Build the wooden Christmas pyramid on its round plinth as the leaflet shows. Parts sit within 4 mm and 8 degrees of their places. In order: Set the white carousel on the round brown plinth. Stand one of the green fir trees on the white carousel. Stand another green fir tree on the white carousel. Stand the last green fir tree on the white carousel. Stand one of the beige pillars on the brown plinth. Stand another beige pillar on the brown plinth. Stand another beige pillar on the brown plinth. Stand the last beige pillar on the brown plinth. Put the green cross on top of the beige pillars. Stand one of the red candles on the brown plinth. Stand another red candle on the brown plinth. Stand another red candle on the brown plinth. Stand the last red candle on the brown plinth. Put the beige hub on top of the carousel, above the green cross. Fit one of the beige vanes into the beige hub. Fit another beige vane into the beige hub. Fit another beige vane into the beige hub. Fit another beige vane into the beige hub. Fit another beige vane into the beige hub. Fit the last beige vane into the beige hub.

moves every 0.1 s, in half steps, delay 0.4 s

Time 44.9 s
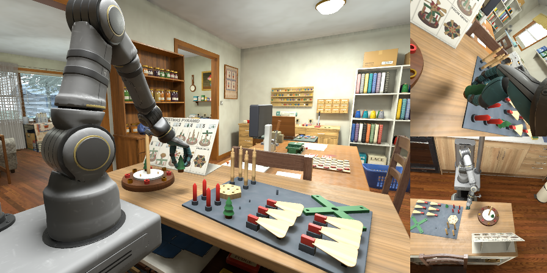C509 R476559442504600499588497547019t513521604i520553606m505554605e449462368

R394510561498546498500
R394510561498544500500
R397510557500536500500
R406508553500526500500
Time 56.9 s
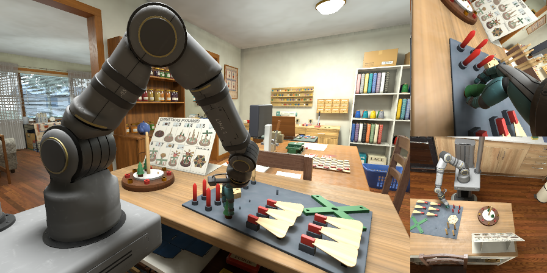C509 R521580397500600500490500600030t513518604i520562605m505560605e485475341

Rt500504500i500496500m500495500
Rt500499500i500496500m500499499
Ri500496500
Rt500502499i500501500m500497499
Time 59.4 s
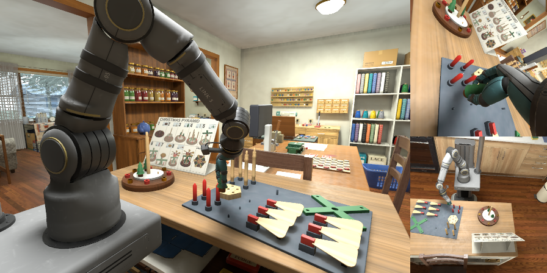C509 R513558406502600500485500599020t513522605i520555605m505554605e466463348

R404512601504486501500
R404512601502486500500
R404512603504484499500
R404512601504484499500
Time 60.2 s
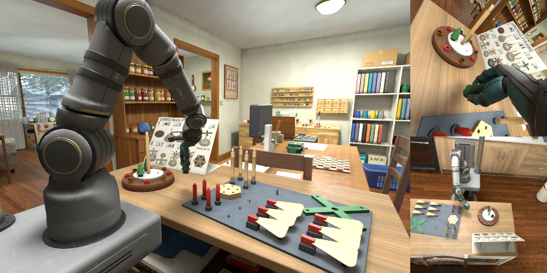C509 R481559440502600503468498595020t513522605i520555605m505554605e468465360

R412510597502488498500
R418510586
R438508565502494498500
R456506546502498500500t501506499i499499500m500494498
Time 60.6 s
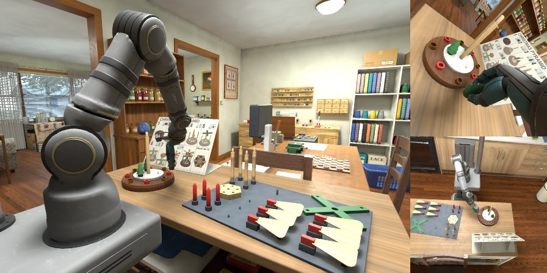C509 R465561458501600504460497592020t513522605i520555605m505554605e470469373

R479506524
R492506511
R498506502502500500500
R500506500
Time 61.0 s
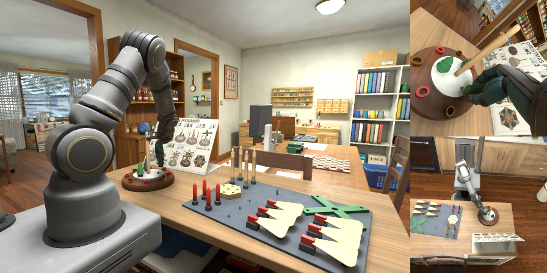C509 R452563472502600505455497589020t513522605i520555605m505554605e466473383

hold
R502502498
hold
hold
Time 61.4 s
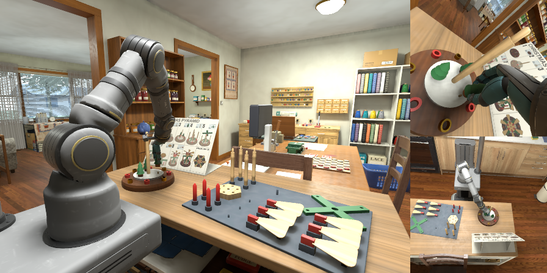C509 R450564474502600506455496589020t514522605i519555605m505554605e466474385

hold
hold
hold
hold
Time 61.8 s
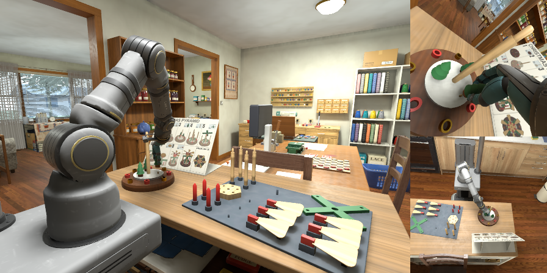C509 R450565474502600506455495589020t514522605i519555605m505554605e466474385

R500502500
R500506500502500498500
R500510500503500496500
R500512500
R500512500502500498500
R502512498502500498500t499506499i500499500
R502512498
R502512498
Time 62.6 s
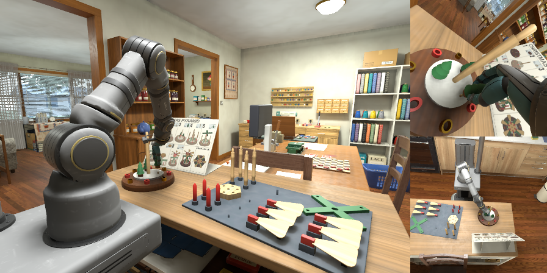C509 R450566474503600507455495589020t514522605i519555605m505554605e467475385

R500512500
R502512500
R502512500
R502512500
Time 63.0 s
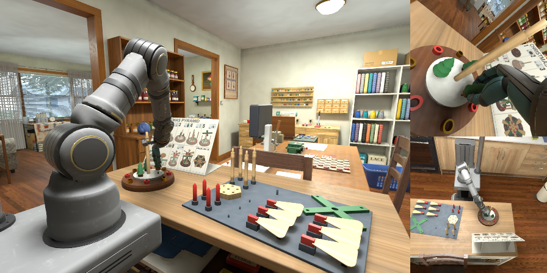C509 R450568474504600508455495589020t513522605i520555605m506554605e468476386

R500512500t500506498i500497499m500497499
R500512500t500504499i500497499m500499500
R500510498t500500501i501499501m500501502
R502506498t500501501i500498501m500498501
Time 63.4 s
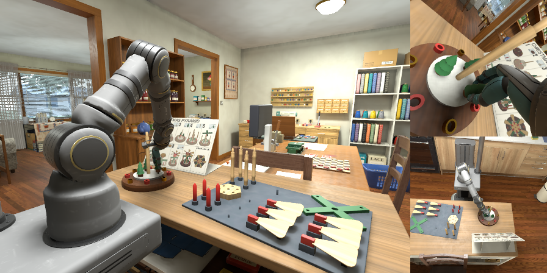C509 R450570474504600508455495589015t513525604i520555605m505550604e469477387

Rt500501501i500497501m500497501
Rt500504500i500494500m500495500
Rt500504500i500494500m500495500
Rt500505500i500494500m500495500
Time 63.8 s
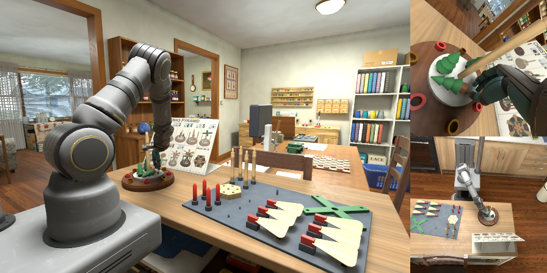C509 R450573474504600508455495589010t513528604i520553605m505549605e469478388

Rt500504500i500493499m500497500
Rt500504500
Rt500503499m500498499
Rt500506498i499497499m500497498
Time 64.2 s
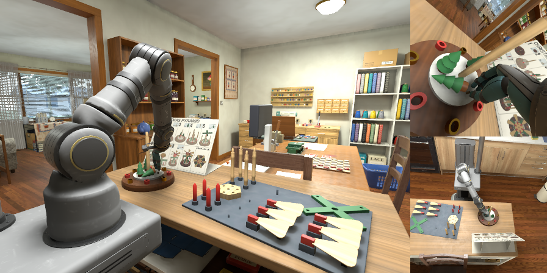C509 R450573474504600508455495589001t513532604i520547606m505544605e470478388

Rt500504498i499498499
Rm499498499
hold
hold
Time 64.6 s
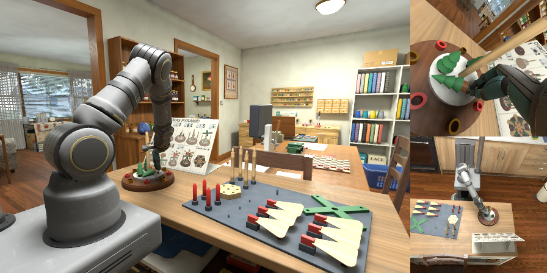C509 R450573474504600508455495589000t513535604i520542605m506542605e470478388

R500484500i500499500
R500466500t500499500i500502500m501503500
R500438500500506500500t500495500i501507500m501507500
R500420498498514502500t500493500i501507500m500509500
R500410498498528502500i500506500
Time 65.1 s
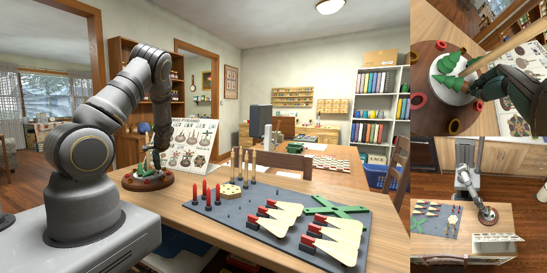C509 R450572474504600508455495589000t513535604i520542605m505541605e469478387

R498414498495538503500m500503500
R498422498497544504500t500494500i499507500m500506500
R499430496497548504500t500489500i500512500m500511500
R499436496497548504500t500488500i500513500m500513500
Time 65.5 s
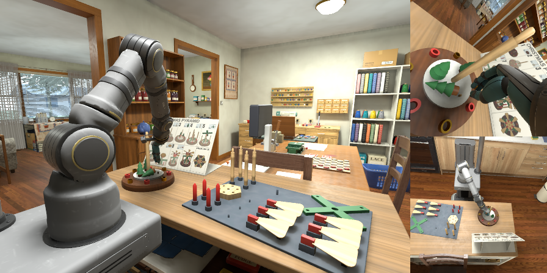C509 R450559474504600507464495593008t513529604i521549605m505550605e462471383

R499438496497550504500
R499440496497548505500
R497442493497550505500
R498442491497548505500
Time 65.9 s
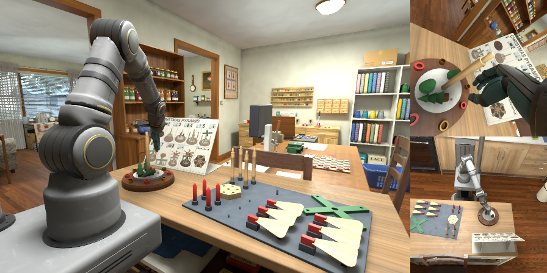C509 R449547473503600504491497600030t513518604i520561605m505561605e449465377

R496442491499550504500
R496442491499550504500
R494444489499550506500
R494444487499548506500
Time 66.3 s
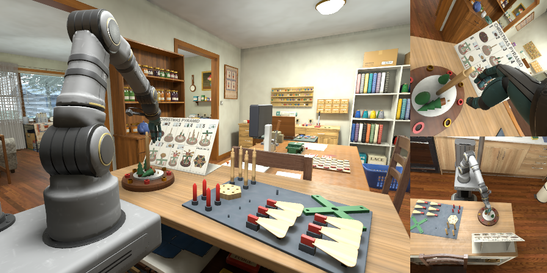C509 R449539472501600501516498599036t513516604i520564605m505564605e442463373

R495444485499548506500
R493444484499548506500
R491444484499548506500
R489446482501548506500
